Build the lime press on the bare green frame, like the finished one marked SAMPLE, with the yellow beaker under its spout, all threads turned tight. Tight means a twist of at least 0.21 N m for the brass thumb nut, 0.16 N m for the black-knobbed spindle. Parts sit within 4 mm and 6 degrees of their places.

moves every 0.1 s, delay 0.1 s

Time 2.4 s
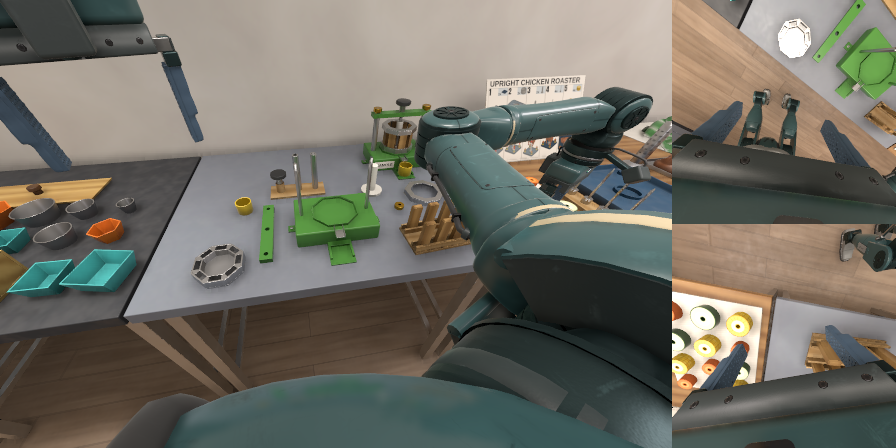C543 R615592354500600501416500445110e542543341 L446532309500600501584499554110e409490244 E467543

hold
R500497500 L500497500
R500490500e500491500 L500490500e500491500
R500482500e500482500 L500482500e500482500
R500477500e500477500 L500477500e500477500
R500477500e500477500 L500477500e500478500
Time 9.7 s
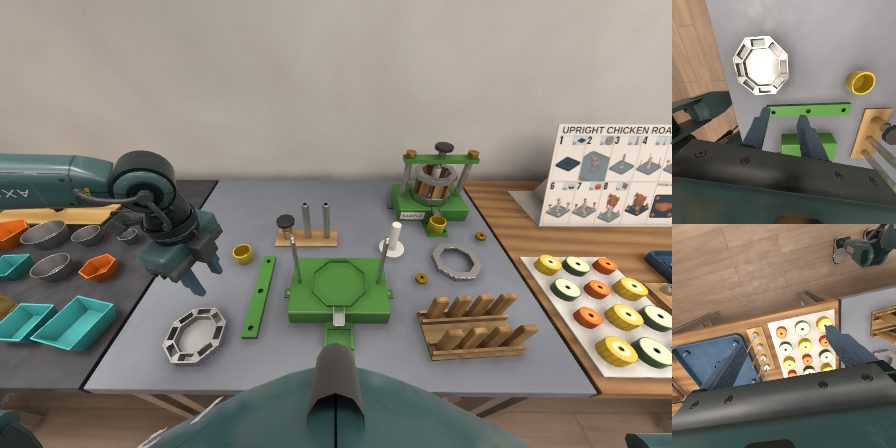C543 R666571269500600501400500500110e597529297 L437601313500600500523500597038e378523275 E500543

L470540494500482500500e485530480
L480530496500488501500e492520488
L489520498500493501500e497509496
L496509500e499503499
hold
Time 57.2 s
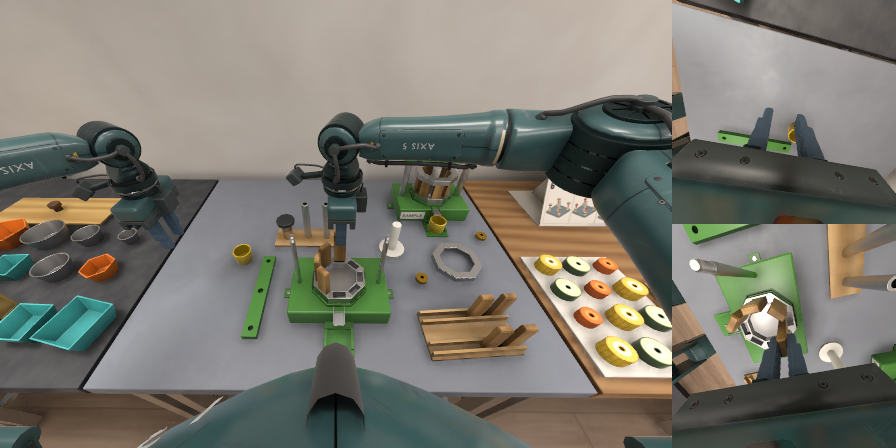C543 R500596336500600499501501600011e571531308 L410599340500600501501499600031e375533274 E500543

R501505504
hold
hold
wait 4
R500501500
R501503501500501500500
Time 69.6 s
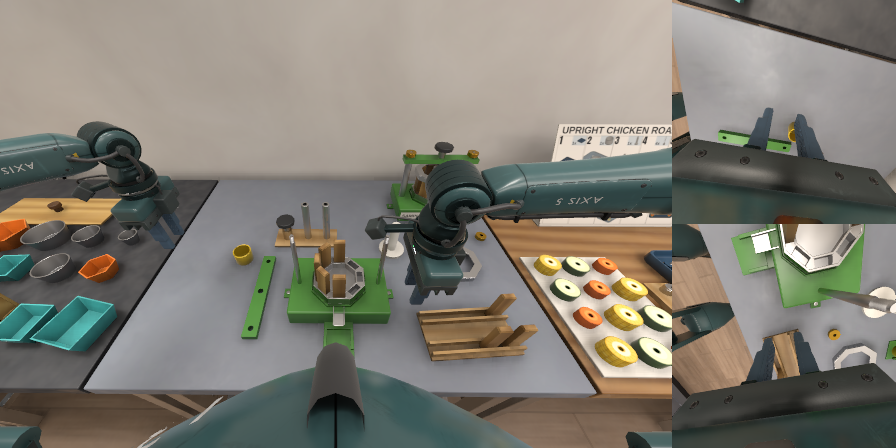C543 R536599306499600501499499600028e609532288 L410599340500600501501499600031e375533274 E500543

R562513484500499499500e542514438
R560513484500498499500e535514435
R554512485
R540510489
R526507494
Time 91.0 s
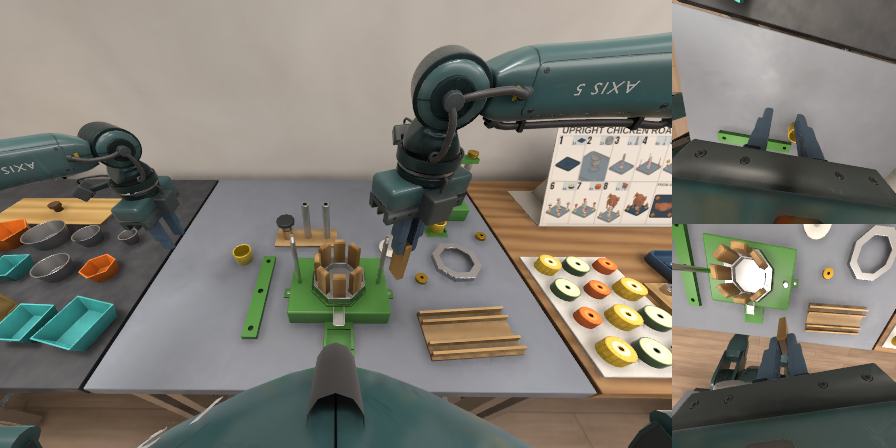C543 R522573312500600499596501529011e594512292 L410599340500600501501499600031e375533274 E500543

R479540534501520500500
R488548520501511500500
R496545509501505501500
R500533504
R502518502
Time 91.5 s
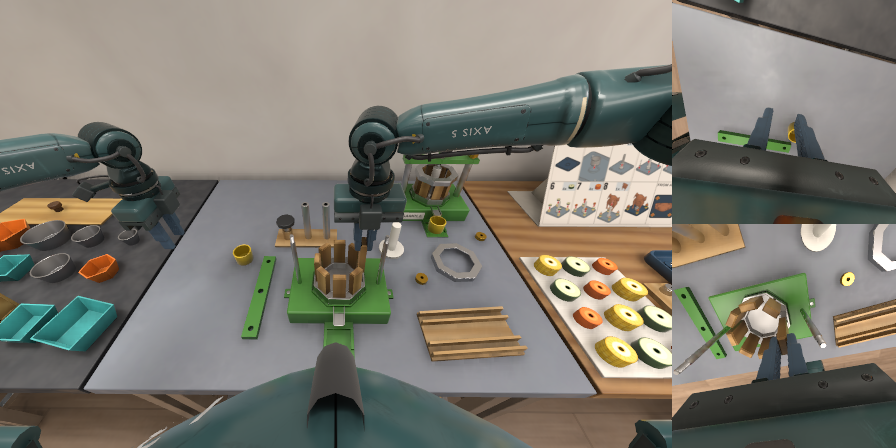C543 R511592326500600499600500499011e581520302 L410599340500600501501499600031e375533274 E500543

R501507500
hold
hold
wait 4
R500501500
R500502500
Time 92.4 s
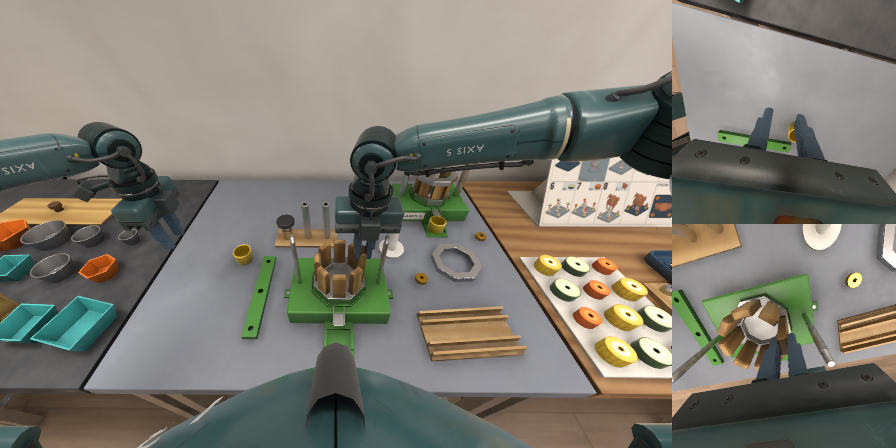C543 R512597327499600500600501499011e581522303 L410599340500600501501499600031e375533274 E500543

R500504499
R500505499
R500505500
R500505500
R500505500
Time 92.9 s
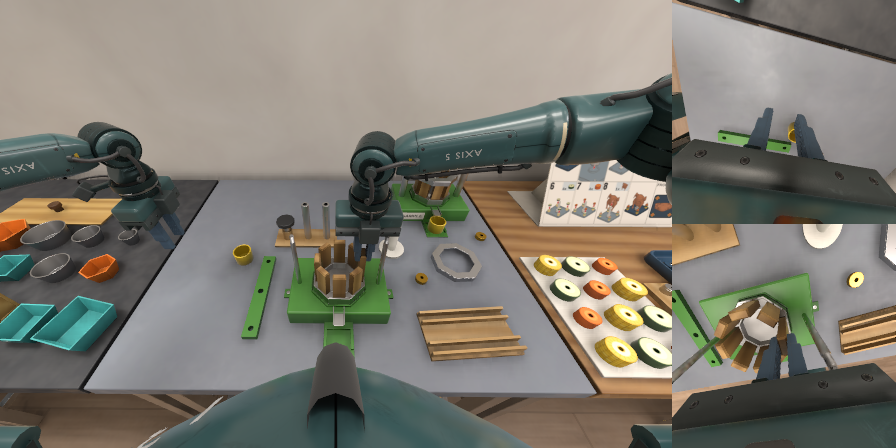C543 R512599326499600500600501499011e581523303 L410599340500600501501499600031e375533274 E500543

R500505500
R500505500
R500505500
R500505500
R500505500
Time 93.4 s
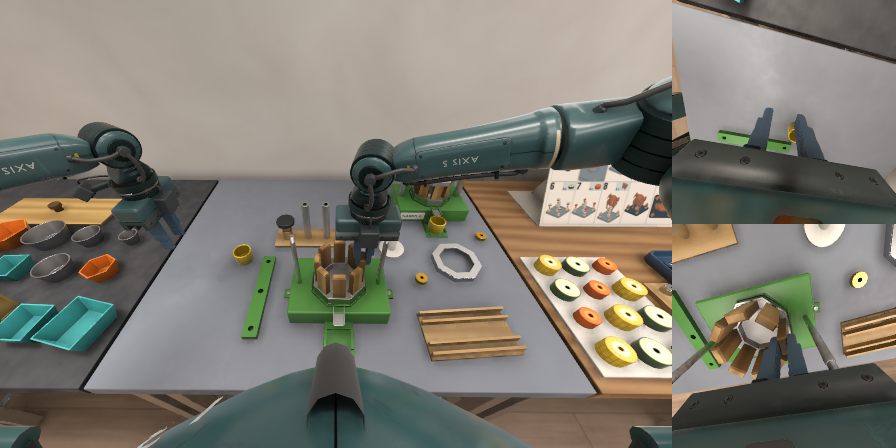C543 R512602326499600500600501499011e581525304 L410599340500600501501499600031e375533274 E500543

R500504500
hold
hold
hold
R500500500500500499513
hold
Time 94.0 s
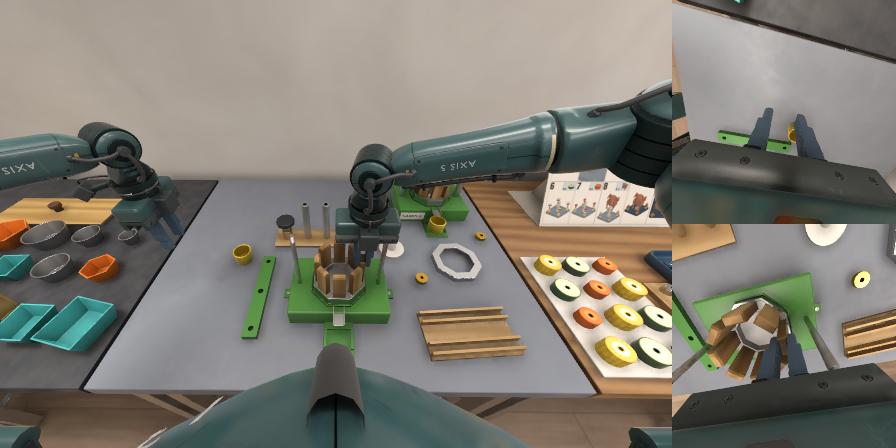C543 R512603326499600500600501499011e580526304 L410599340500600501501499600031e375533274 E500543

hold
hold
hold
hold
R500491500
R500479500e501486496
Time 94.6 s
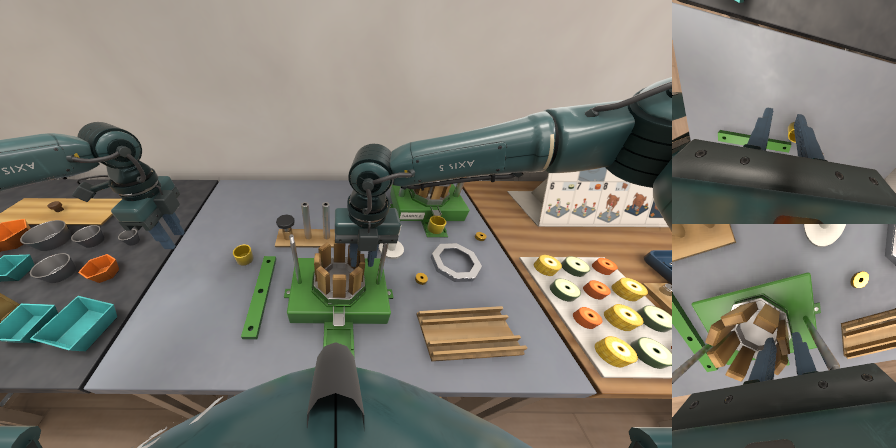C543 R512603326500600500600500499024e580526304 L410599340500600501501499600031e375533274 E500543

R500462500
R501451501500500500511
R509452503
R519462506
R535481510500499500500
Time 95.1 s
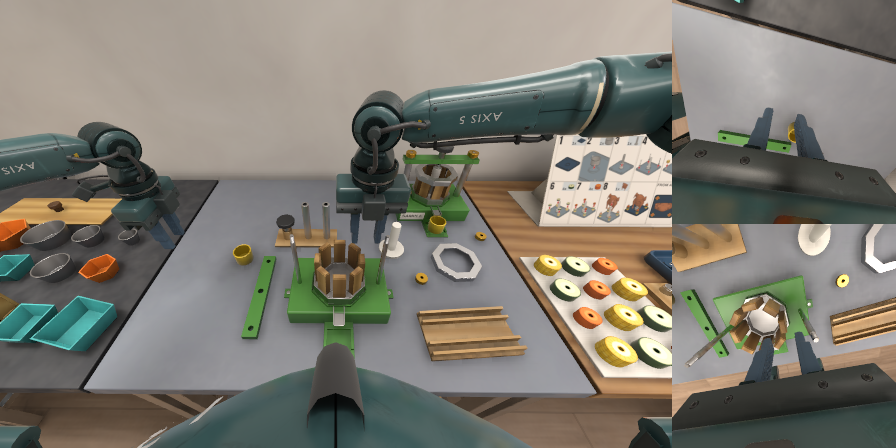C543 R513583327500600500600500499034e583516300 L410599340500600501501499600031e376533274 E500543

R549499514
R554515516500499500500
R554524516
R552529516500499500500e528516485
R551531515
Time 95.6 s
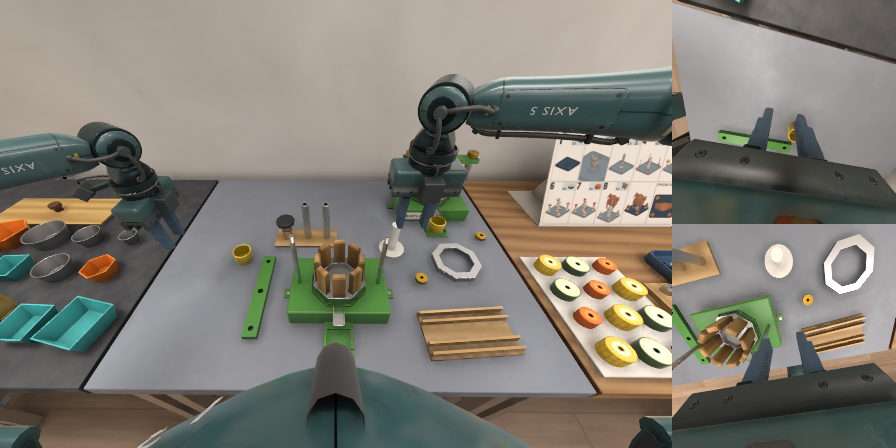C543 R538584334499600500600501500035e600520292 L410599340500600501501499600031e375533274 E500543

R551533515500499499500
R550535515
R548536515500499500500
R547537514
R546537514
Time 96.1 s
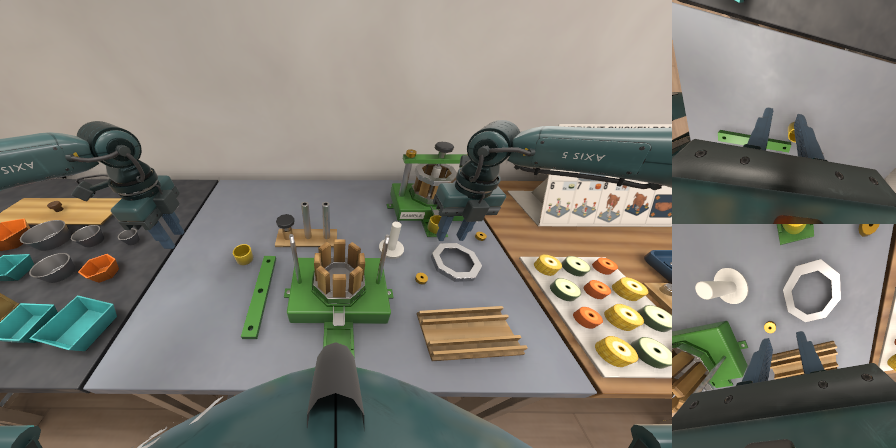C543 R565602342499600500600501502035e611530285 L410599340500600501501499600031e375533274 E500543

R545538513
R542538512500499500500
R537535511e499513502
R525526508e498511503
R514517505e498507502
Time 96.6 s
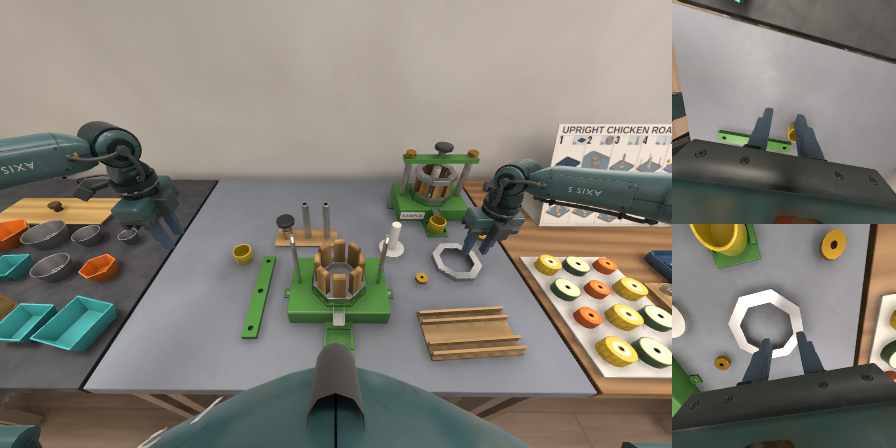C543 R588622349499600499600501503035e613540284 L410599340500600501501499600031e375533274 E500543

R506508502501500499500e499504502
hold
hold
hold
hold
R499506500
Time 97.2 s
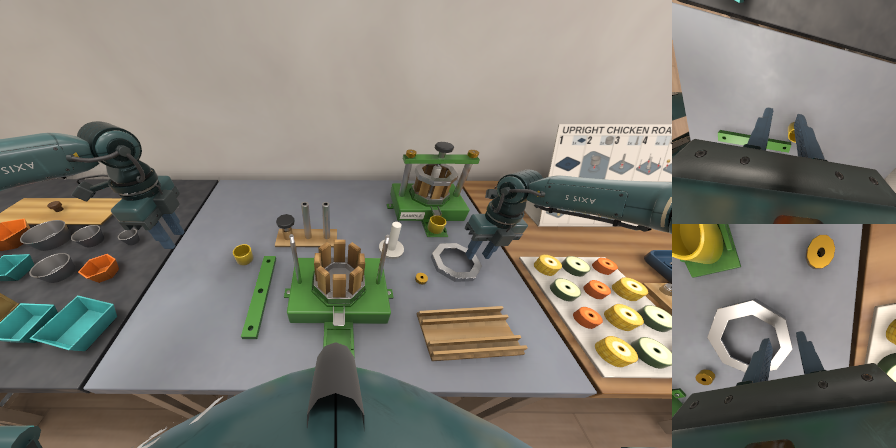C543 R592627350500600500600500503035e613542284 L410599340500600501501499600031e375533274 E500543

R499511500
R500512500
R500510500
R500506500
hold
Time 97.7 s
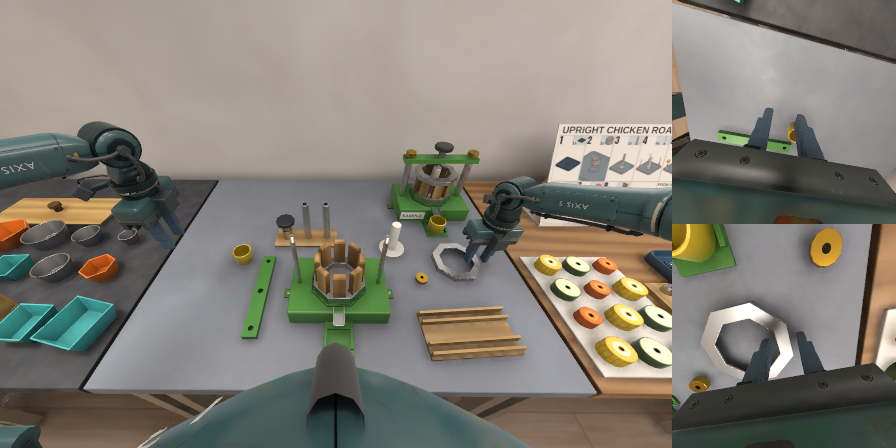C543 R592631350500600500600500503035e612544285 L410599340500600501501499600031e375533274 E500543

hold
R500500500500500500465
hold
hold
hold
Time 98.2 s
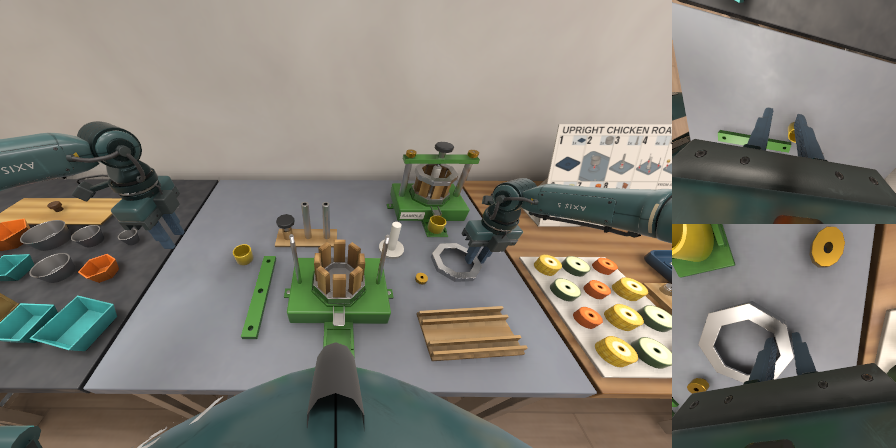C543 R592632350500600500600500503019e612544285 L410599340500600501501499600031e375533274 E500543

hold
hold
R499499500
R499490500
R497478501500499500500
R488462503500497501500
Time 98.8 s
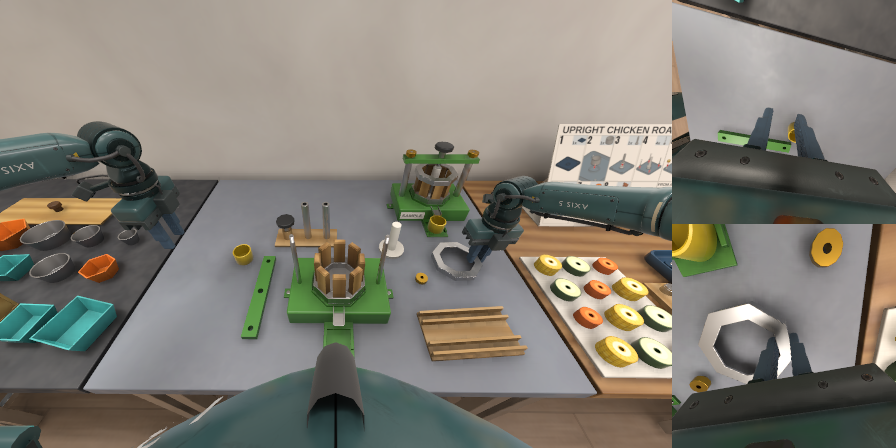C543 R591629350500600500600500503017e612543285 L410599340500600501501499600031e375533274 E500543

R477451503500495501500
R468448504500492500500
R462450504500491500500
R458454504500490500500e485478512
R455456503500489500500e482478513
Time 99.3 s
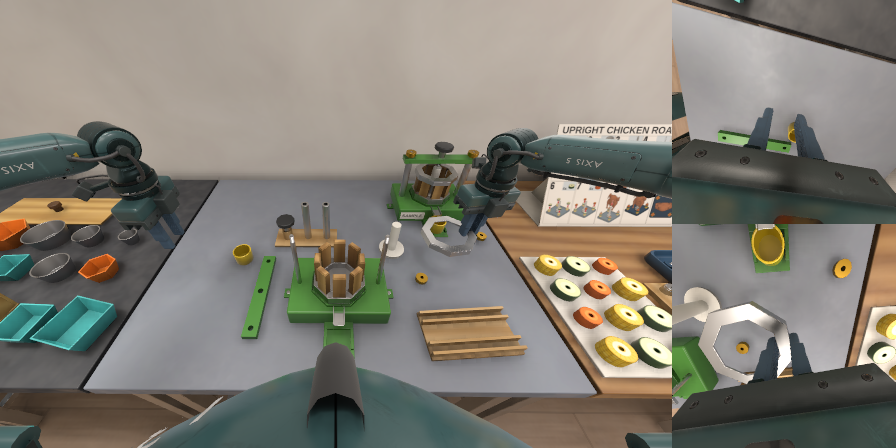C543 R576604352500600501599500516017e611534286 L410599340500600501501499600031e375533274 E500543

R453459501499488500500e479480514
R451461498499488501500e478483514
R450463496500488501500e478483512
R448466492500487501500e476481511
R447470488500486501500e475483511
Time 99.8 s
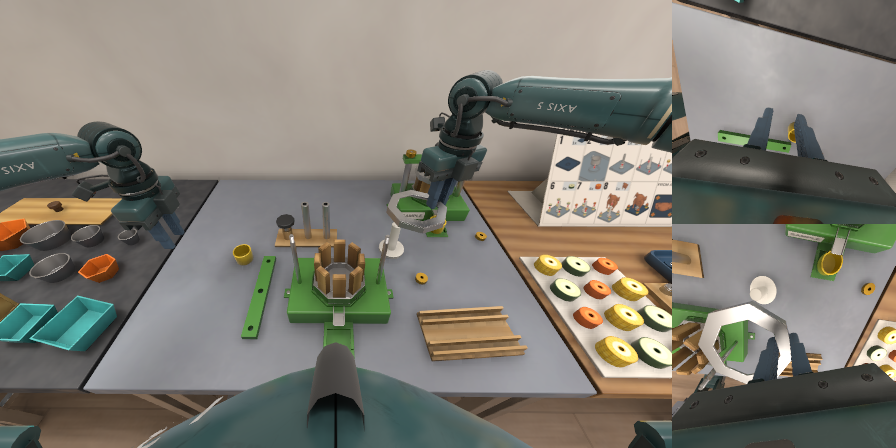C543 R550583351500600500592500538017e600523293 L410599340500600501501499600031e375533274 E500543

R446474484500486500500
R445482480500486500500
R445491477500486501500
R449509476499486501500
R456526478499488501500
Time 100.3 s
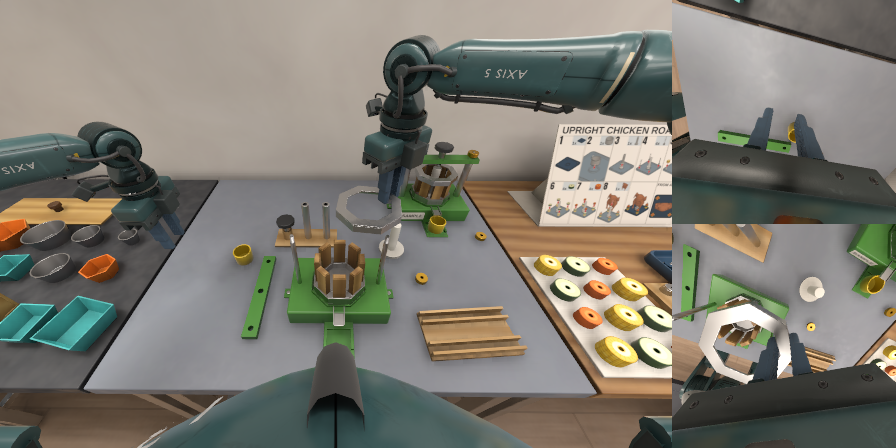C543 R521573341499600500579500561017e586516299 L410599340500600501501499600031e375533274 E500543

R469540484500491501500
R482544491500495501500
R493537496e494514506
R498523498
R500510499500500500500
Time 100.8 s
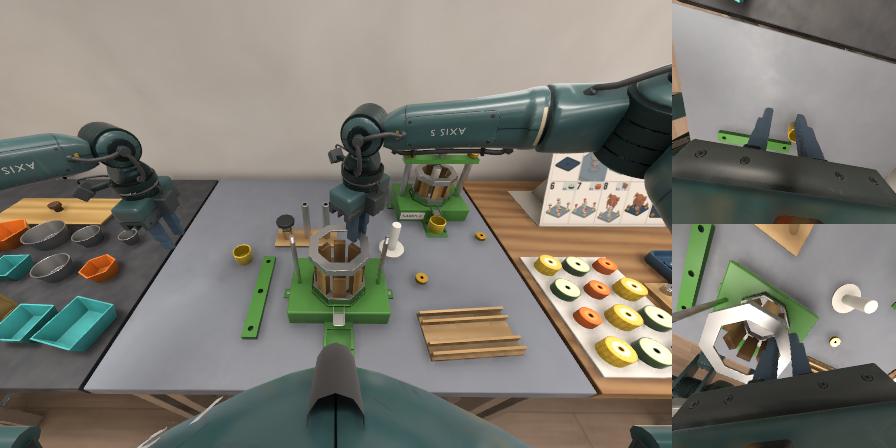C543 R509593335499600500572501570017e577523305 L410599340500600501501499600031e375533274 E500543

R501503500
hold
hold
R500499500
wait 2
R500500500
R500502500
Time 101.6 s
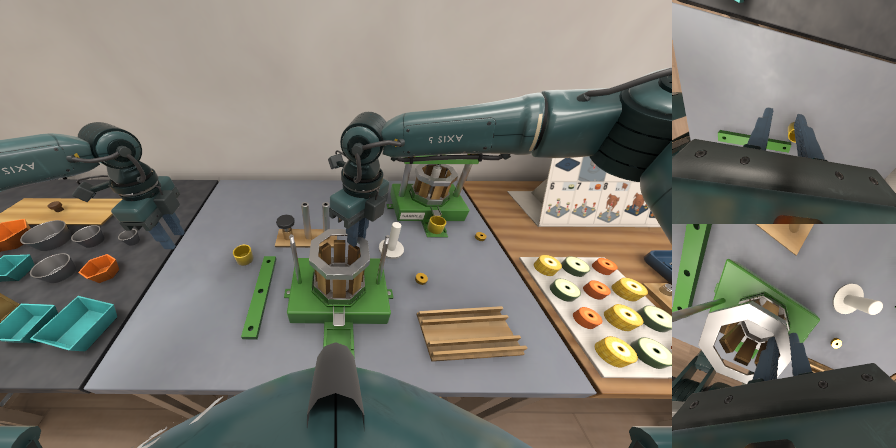C543 R509595335499600500572501570017e577524305 L410599340500600501501499600031e375533274 E500543

R500504500500500499500
R500505500
R500505500
R500505500
R500504500
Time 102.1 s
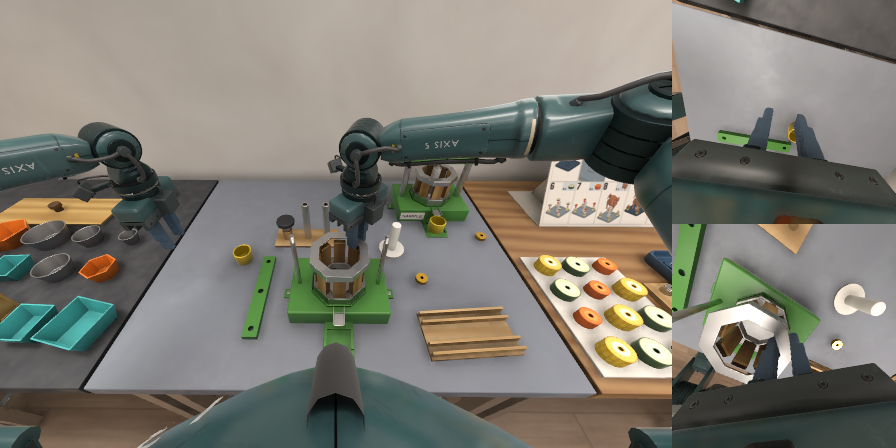C543 R509597335500600500572500570017e576525305 L410599340500600501501499600031e375533274 E500543

R500504500
R500504500
R500505500
hold
R500502499
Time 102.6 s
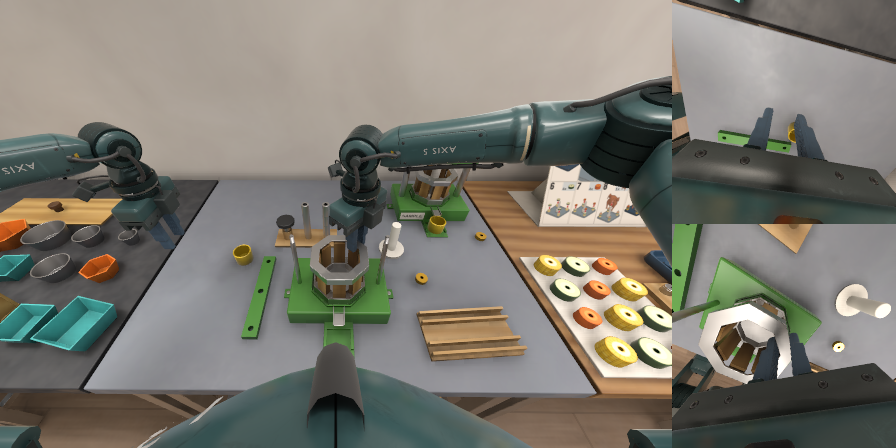C543 R509600335500600500572500570017e576527306 L410599340500600501501499600031e375533274 E500543

hold
hold
hold
R500500500
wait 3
R500500500500500500512
hold
hold
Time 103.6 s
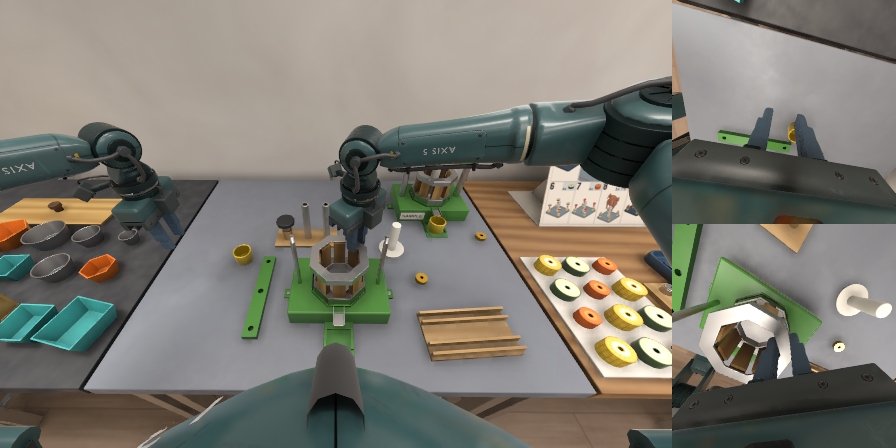C543 R509600335500600500572500570017e576527306 L410599340500600501501499600031e375533274 E500543

hold
hold
hold
R501492500
R504485503500500500513
R516486515500501500500
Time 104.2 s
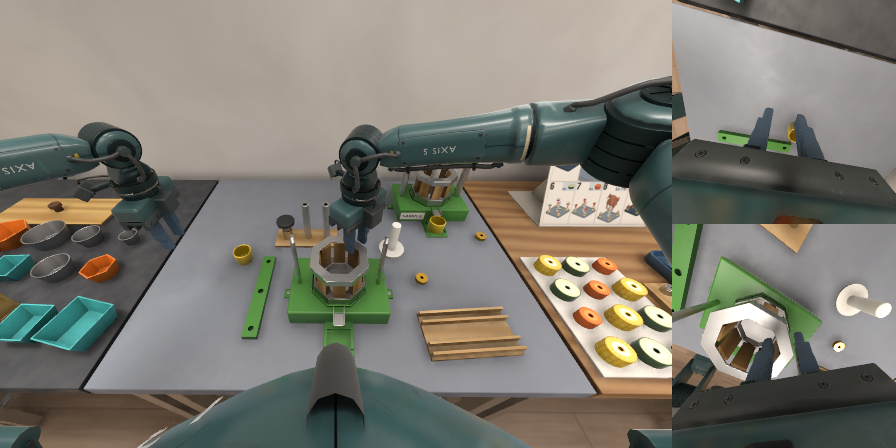C543 R509599335500600500572500570029e576526306 L410599340500600501501499600031e375533274 E500543

R530494528500503500500
R540505537500504501500
R544514541500504501500
R543519540500504500500
R539522536500504500500
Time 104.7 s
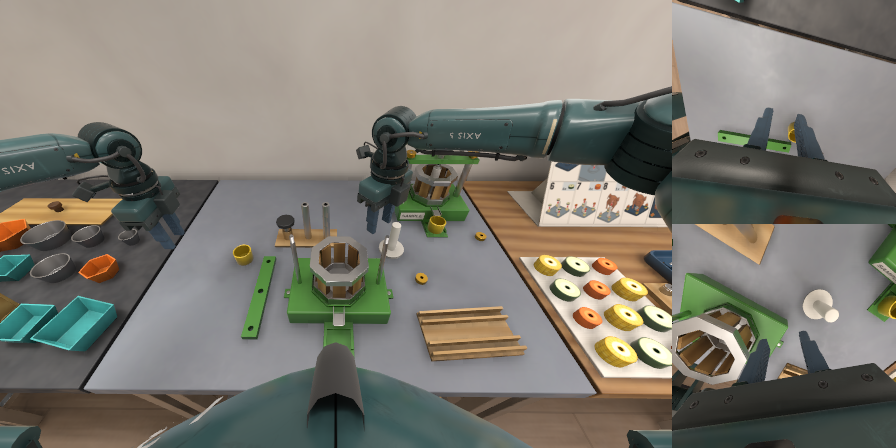C543 R525598350499600500575501566042e583529304 L410599340500600501501499600031e375533274 E500543

R527520525500503500500
R515515514
R505508506
hold
hold
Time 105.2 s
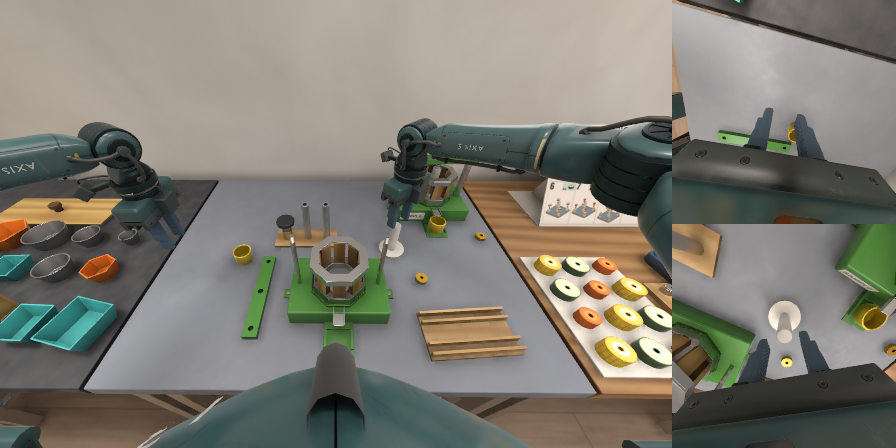C543 R538606362499600499578501563042e584535304 L410599340500600501501499600031e375533274 E500543

hold
hold
R500504500500501500500
R500510500
R500516500
R500519500
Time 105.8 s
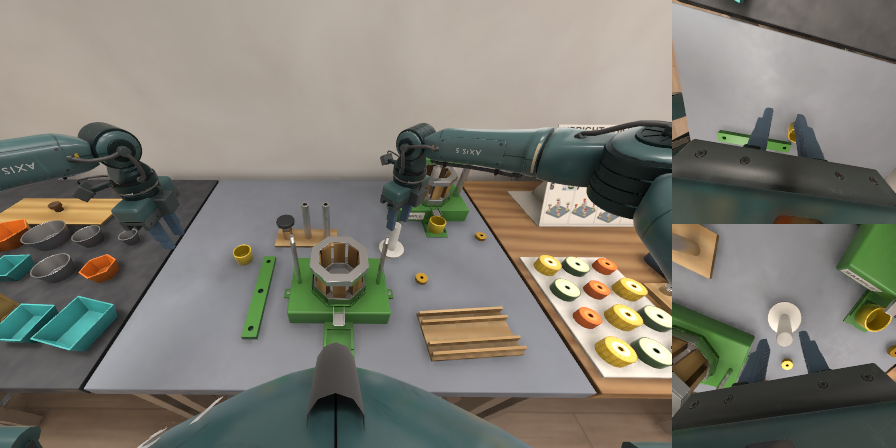C543 R538609362499600499578501562042e584536305 L410599340500600501501499600031e375533274 E500543

R500516500
R500510500
R500505500
hold
hold
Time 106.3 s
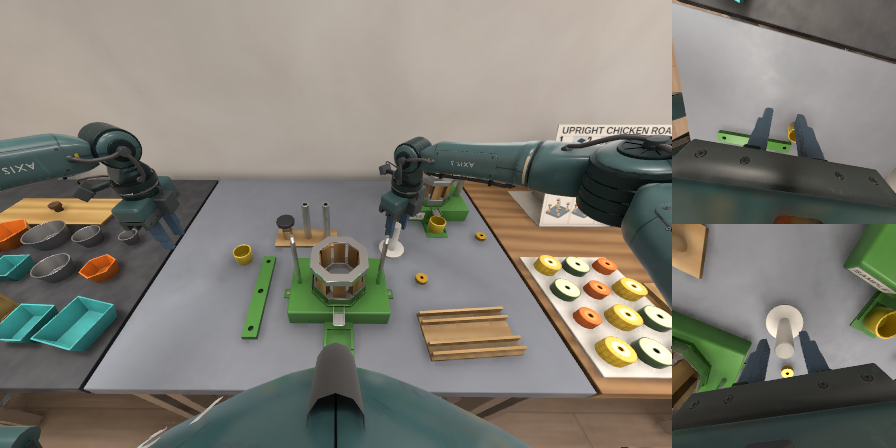C543 R538615362499600499578501562042e583540305 L410599340500600501501499600031e375533274 E500543

R500499500501500500460
R500499500501500500460
R500500500500500500460
hold
hold
hold
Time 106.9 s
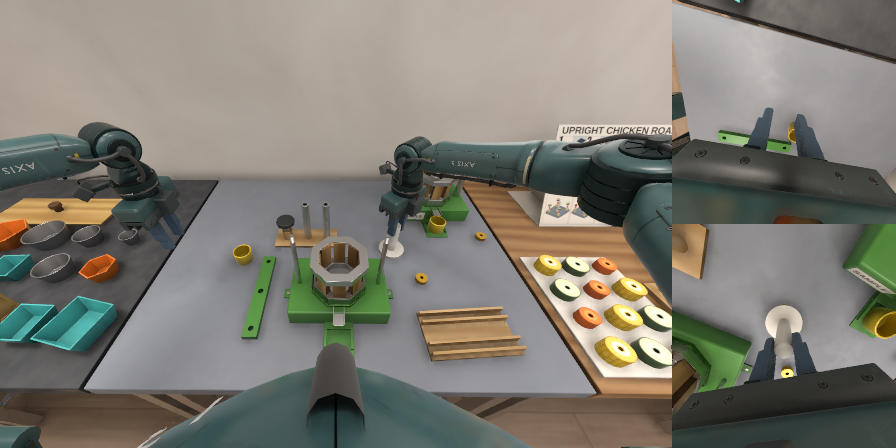C543 R538615362499600500578501562023e583540305 L410599340500600501501499600031e375533274 E500543

R500499499
R500489499
R499475499
R495457496e502474497
R490444491500499500500
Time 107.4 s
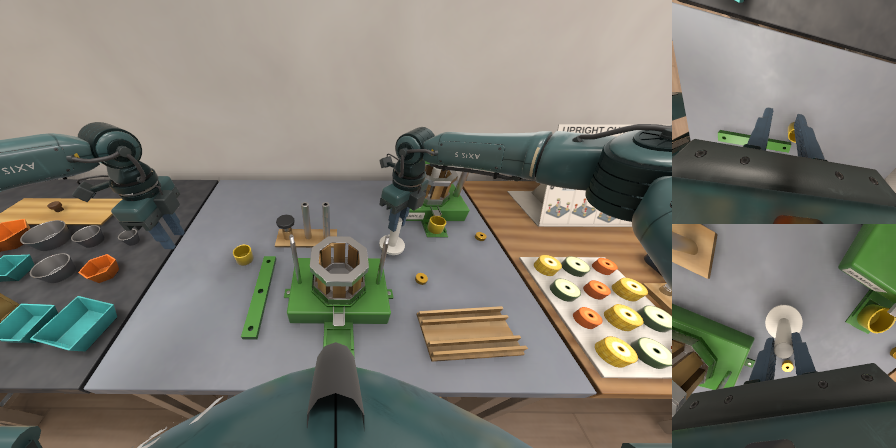C543 R537608361499600500578501562023e584537305 L410599340500600501501499600031e375533274 E500543

R482441484
R475445476499498500500
R467453469499497500500
R461462464500497500500
R457472460500497500500
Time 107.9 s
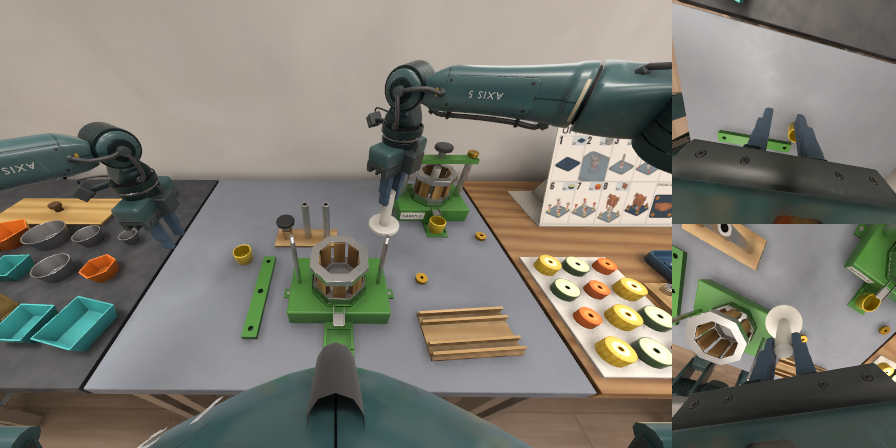C543 R524579349499600500576501565023e583521302 L410599340500600501501499600031e375533274 E500543

R455480458500497500500
R456492458500496500500
R460502462500497500500
R473510475499498500500
R487514488e491501503
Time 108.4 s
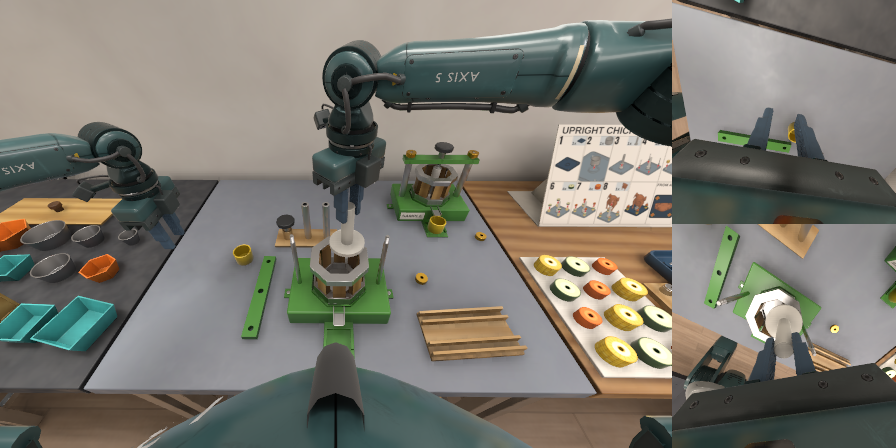C543 R502574328500600500572500569023e574514302 L410599340500600501501499600031e375533274 E500543

R496511496
hold
hold
hold
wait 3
R500510500
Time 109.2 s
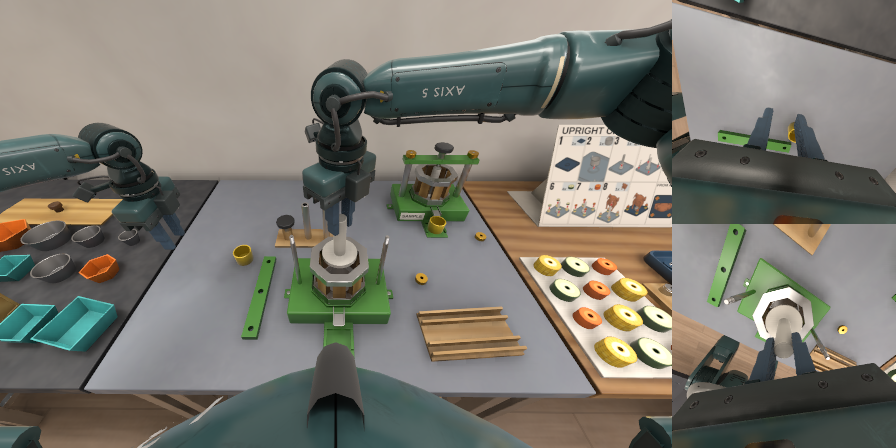C543 R500578326500600499572500570023e571515303 L410599340500600501501499600031e375533274 E500543

R500522500
R500531500
R500534500
R500531499
R500523500
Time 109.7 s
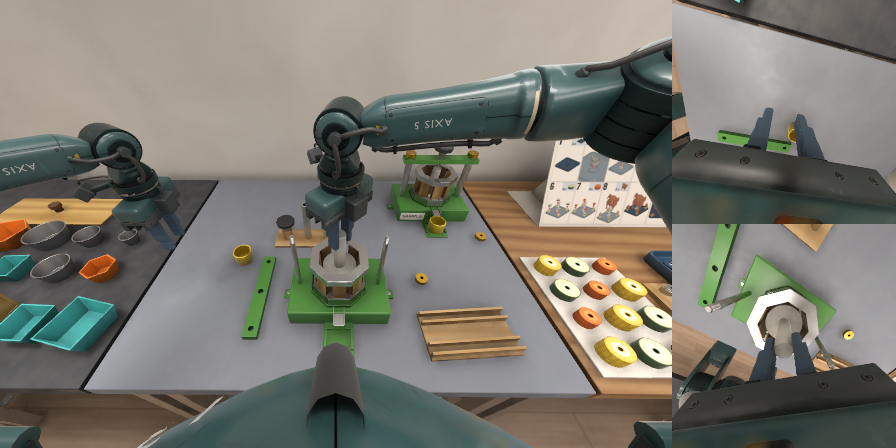C543 R500589326500600499572500569023e571520305 L410599340500600501501499600031e375533274 E500543

R500512500
hold
hold
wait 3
R500501501
R500503501
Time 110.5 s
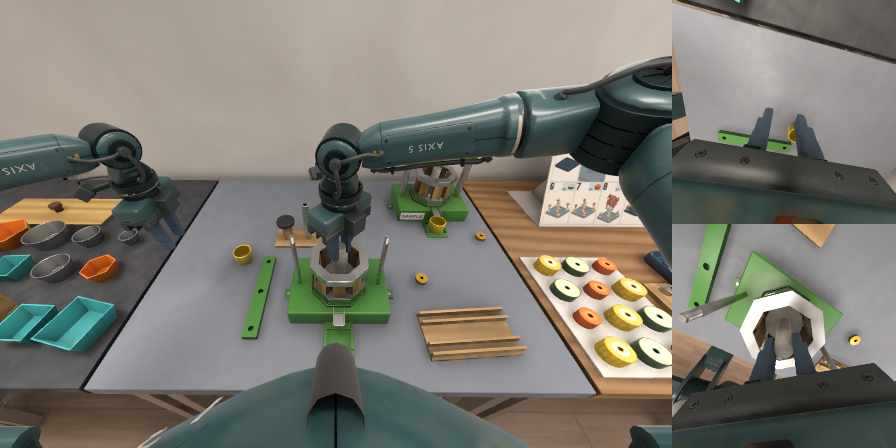C543 R500596326500600499572500570023e571523306 L410599340500600501501499600031e375533274 E500543

R500505500
R500506500
R500506500
R500506500
R500505500
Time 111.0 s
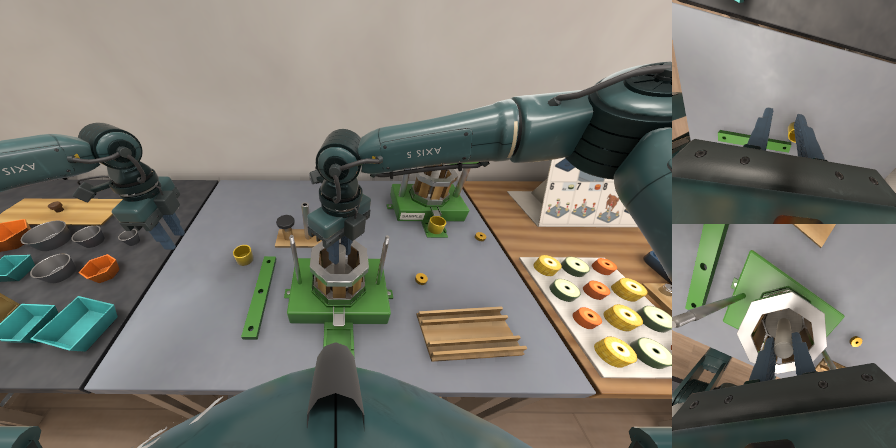C543 R500598327500600500572500570023e570525307 L410599340500600501501499600031e375533274 E500543

R500505500
R500505500
R500505500
R500503500
hold
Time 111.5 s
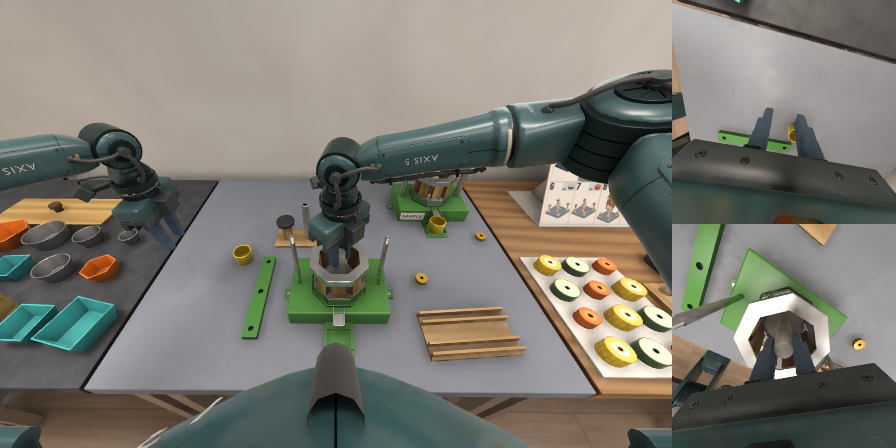C543 R500601327500600499572501570023e570526307 L410599340500600501501499600031e375533274 E500543

hold
R500500500500500500513
hold
hold
hold
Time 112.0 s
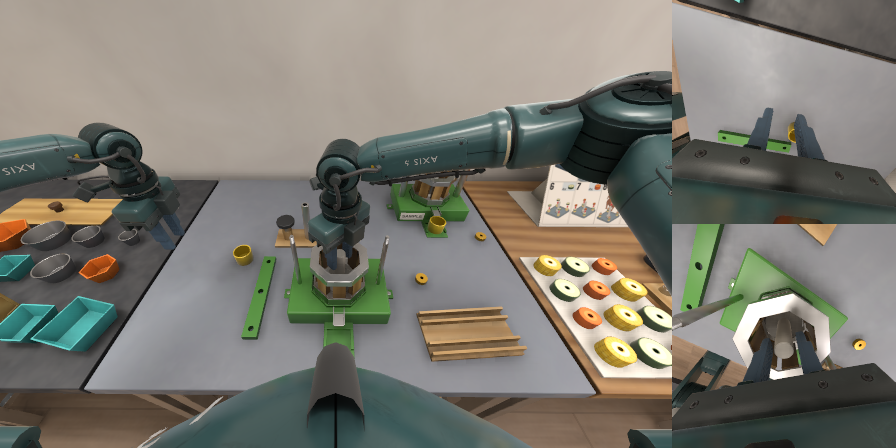C543 R500602327500600500572500569036e570526307 L410599340500600501501499600031e375533274 E500543

hold
hold
R500490500 L508496503500500500507
R501480501 L519493508500499500500
R508477504 L536493515500498500500
R518481509 L550496520500497500500
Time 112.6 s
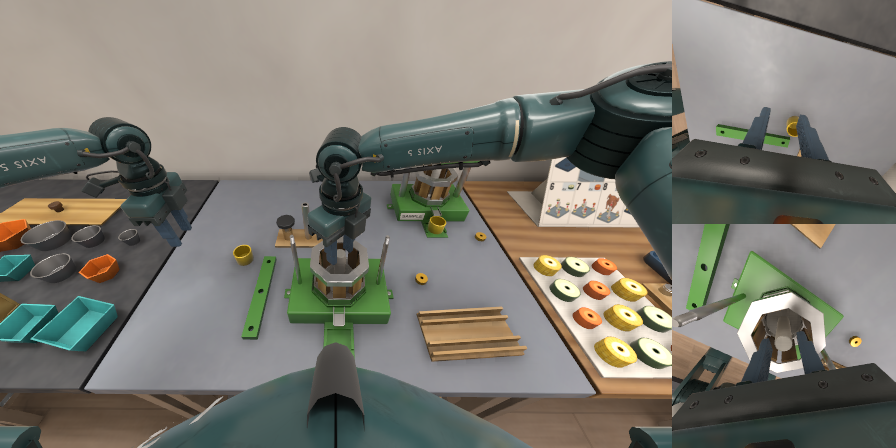C543 R501596327500600500572500570036e571524307 L415597343500600501500499600038e377532277 E500543

R535489519 L557498523500497500500
R550496526e536499488 L559499524500497500500
R559502526e540502485 L560499525500497500500e544496536
R561505523 L559500524500497500500e548497533
R564507517 L558501524500496500500
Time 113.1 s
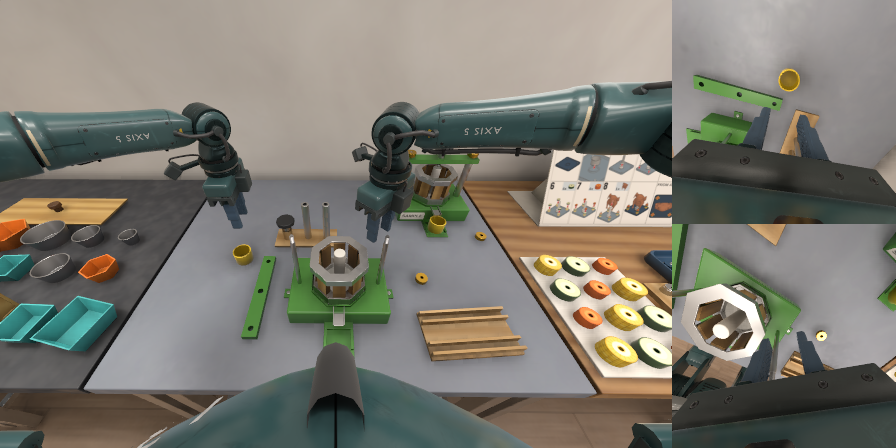C543 R524592338499600500572501570036e586523301 L446596355500600500495500600038e396530296 E500543

R565508512 L558501524500496500500
R565509505 L558501524501497499500
R564510499 L558502524501497499500
R562510494 L555502523500497500500
R556509492e530506470 L549502521500497500500
